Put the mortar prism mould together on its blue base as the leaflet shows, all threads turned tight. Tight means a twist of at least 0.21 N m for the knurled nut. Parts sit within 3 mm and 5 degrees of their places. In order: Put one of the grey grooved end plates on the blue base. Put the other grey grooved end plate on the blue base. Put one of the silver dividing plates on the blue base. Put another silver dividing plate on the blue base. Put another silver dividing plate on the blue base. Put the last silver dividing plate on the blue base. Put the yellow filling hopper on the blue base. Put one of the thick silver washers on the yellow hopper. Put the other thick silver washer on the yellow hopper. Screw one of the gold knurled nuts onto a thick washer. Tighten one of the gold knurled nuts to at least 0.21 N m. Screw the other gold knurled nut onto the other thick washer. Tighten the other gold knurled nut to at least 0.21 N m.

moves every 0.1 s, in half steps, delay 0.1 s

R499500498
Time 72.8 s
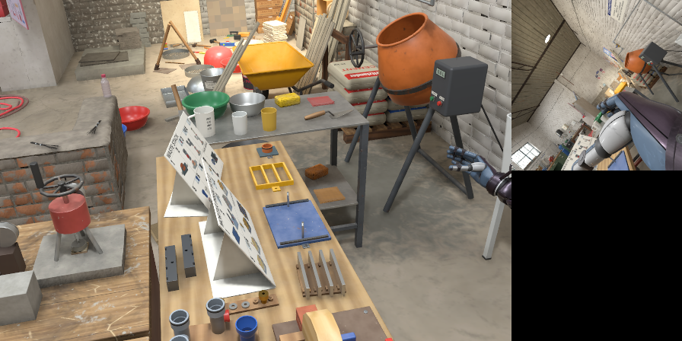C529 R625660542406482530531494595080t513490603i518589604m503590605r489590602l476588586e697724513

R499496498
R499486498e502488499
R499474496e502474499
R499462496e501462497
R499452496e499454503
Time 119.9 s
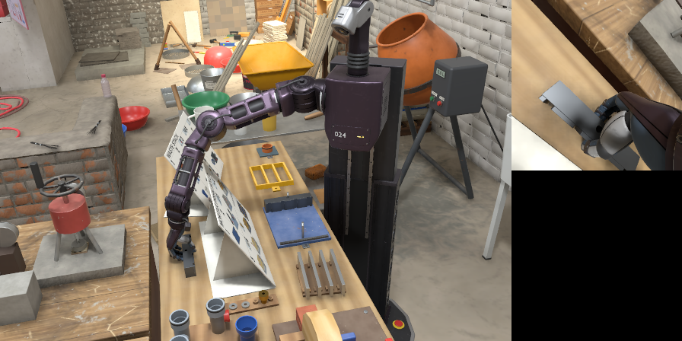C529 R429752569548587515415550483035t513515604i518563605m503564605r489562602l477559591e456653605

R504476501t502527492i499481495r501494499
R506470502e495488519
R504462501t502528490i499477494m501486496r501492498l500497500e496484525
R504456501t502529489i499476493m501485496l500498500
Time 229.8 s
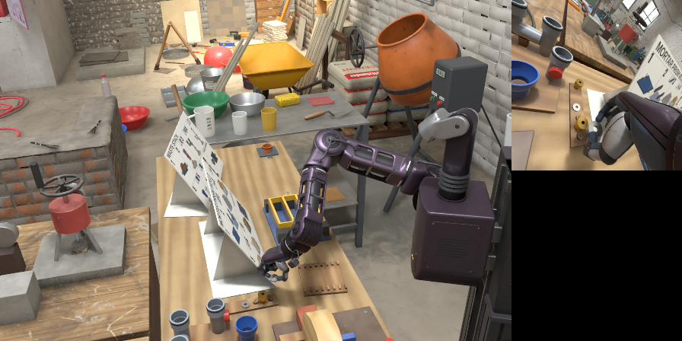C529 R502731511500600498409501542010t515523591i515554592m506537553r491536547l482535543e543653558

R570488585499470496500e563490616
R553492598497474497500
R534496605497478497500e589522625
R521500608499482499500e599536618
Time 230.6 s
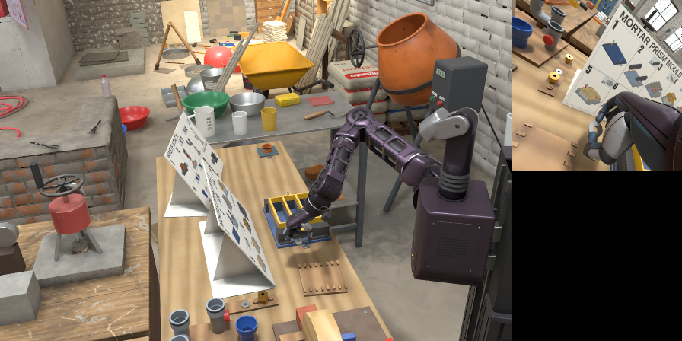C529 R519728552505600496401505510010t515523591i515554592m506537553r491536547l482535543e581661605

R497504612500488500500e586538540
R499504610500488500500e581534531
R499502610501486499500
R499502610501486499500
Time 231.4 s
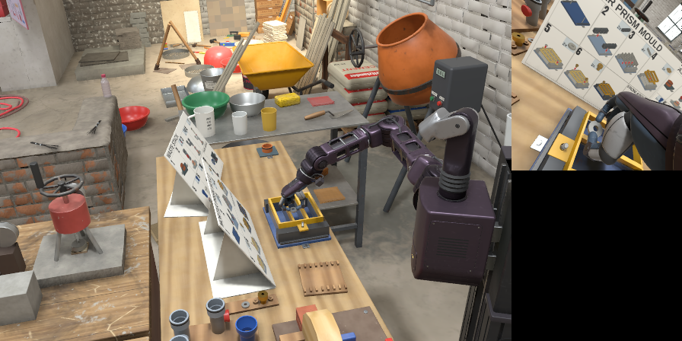C529 R518730598506600495400506494010t515523591i515554592m506537553r491536547l482535543e603671613

R499502610501486499500
R499504608500488500500
R498508600501490501500e466506496
R495512592501490501500
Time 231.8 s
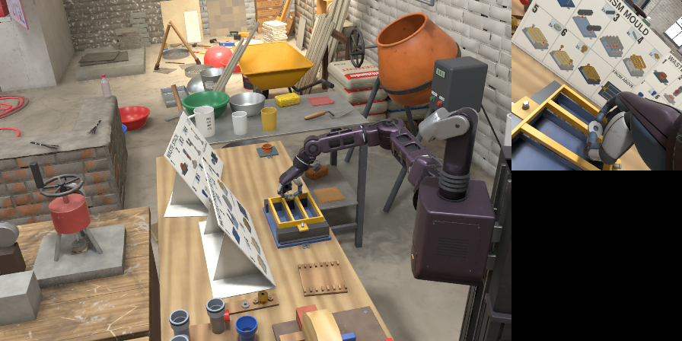C529 R518731618507600495401507486010t515523591i515554592m506537553r491536547l482535543e601673613

R494516576503492500500
R495524559t499505497r500501500
R494524544501498499500
R497522530
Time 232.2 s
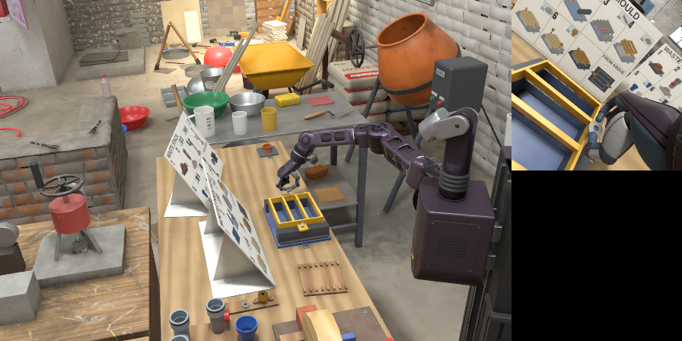C529 R516734634507600496402506481010t515523591i515554592m506537553r491536547l482535543e592676611

R499512514
R501504504501500501500
hold
hold
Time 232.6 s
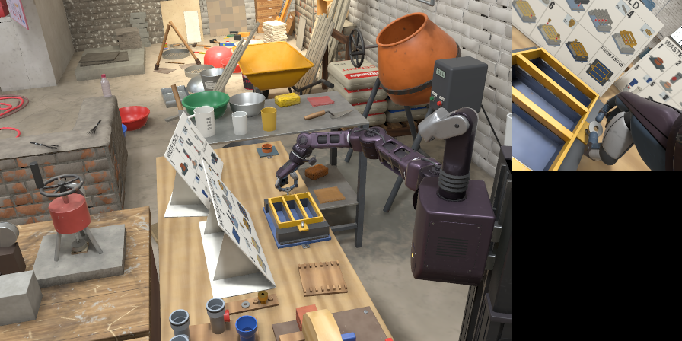C529 R516738638508600496402507480010t514523591i515554592m506537553r491536547l482535543e588679610

hold
R501500499497500497500
R501500499492500497500
R500500497487500495500
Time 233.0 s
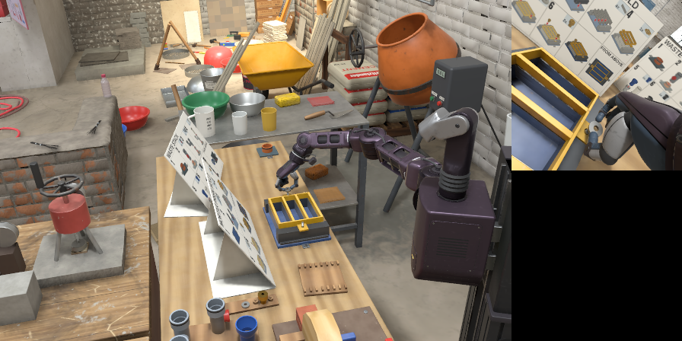C529 R516738639509599494402507480010t514523591i515554592m506537553r491536547l482535543e586680609

R500500497485500495500
R500502497487500498500
R500504497
R502506496
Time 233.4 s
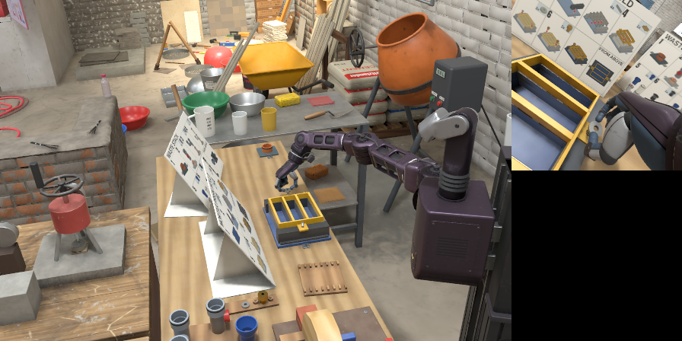C529 R516739639510598485402507480010t514523591i515554592m506537553r491536547l482535543e580683607

R503504494
R503504497
R503504500
R501506499
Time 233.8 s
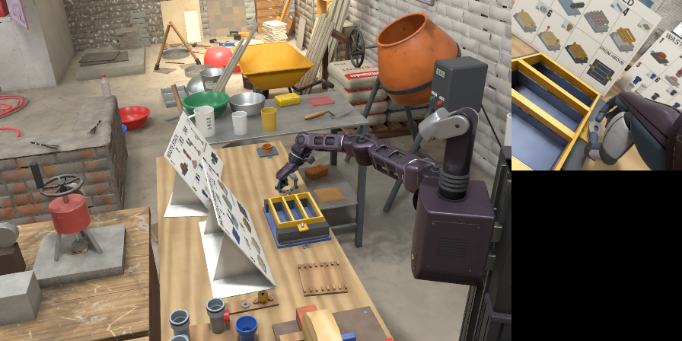C529 R516740638510598485402507480010t514523591i515554592m506537553r491536547l482535543e581683607

R501506499
R500508497
R500508497
R502508496
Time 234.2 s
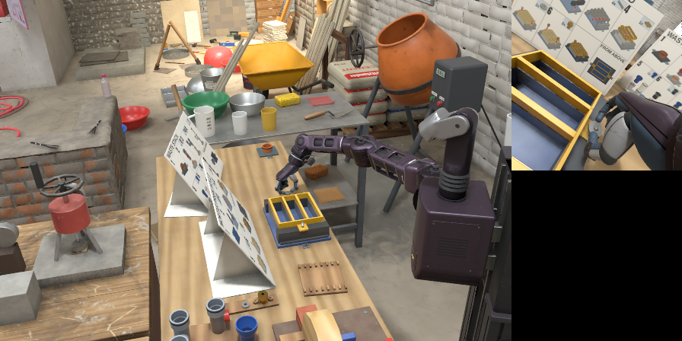C529 R516742638510598485402507480010t514523591i515554592m506537553r491536547l482535543e580684606

R502506496
R503504497
R501504499
R501502499
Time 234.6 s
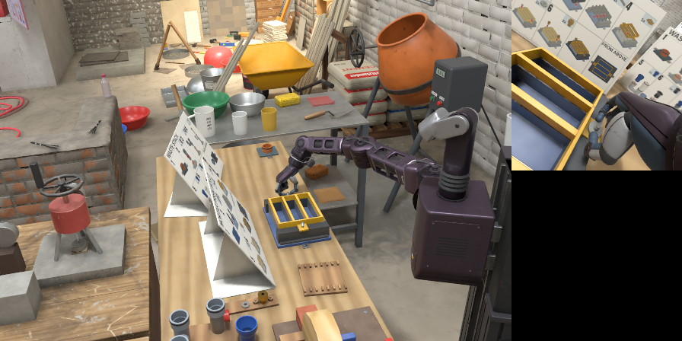C529 R516743638510598485402507480010t514523591i515554592m506537553r491536547l482535543e579685606

R500502497
R500502497
Rt501504498
R500500497
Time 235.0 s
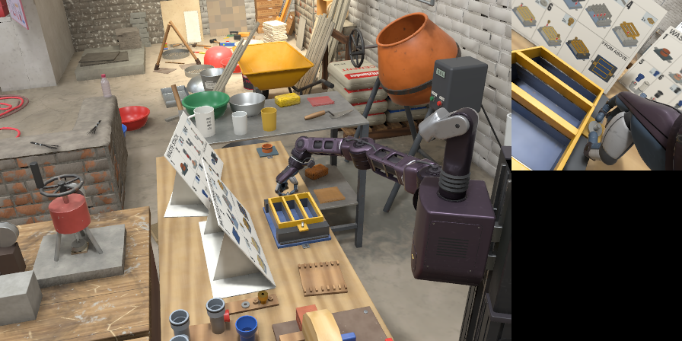C529 R516744638510598486402507480010t514523591i515554592m506537553r491536547l482535543e579686605

hold
hold
Rt499503498i500496499
Rt500501500i500499500
Rt500499500i500501500
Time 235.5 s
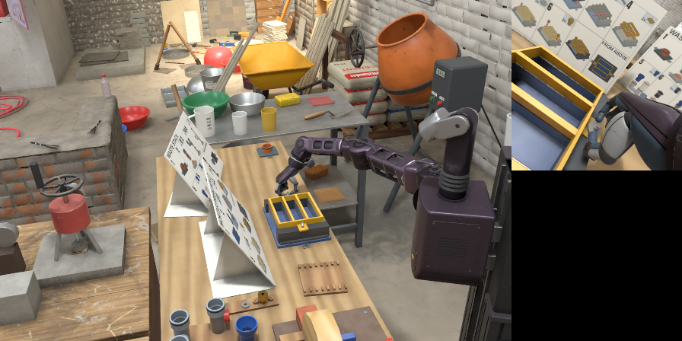C529 R516744638510598486402507480010t515523591i515554592m506537553r491536547l482535543e578686605

Rt500496500i500503500
Rt500494501i500506500
Rt499494500i499508500m500499504r500498502l500499503
Rm500499506r500499502
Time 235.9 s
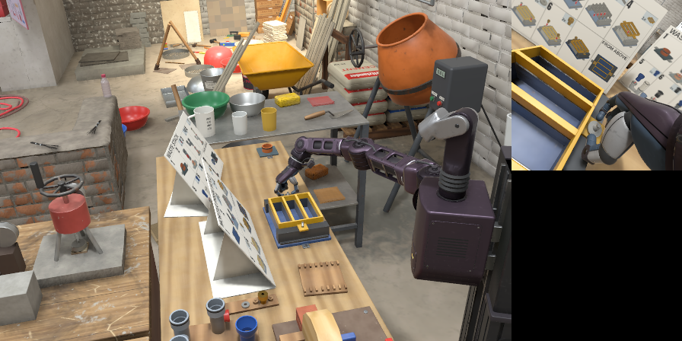C529 R516744639510598486402507480017t515518591i515558592m506537553r491536547l482535543e578686605

Rt499499499m500499506r500498505l501499505
R502496496m500500505r500499503l501499503
R502480496
R502460496r500500502l500500501
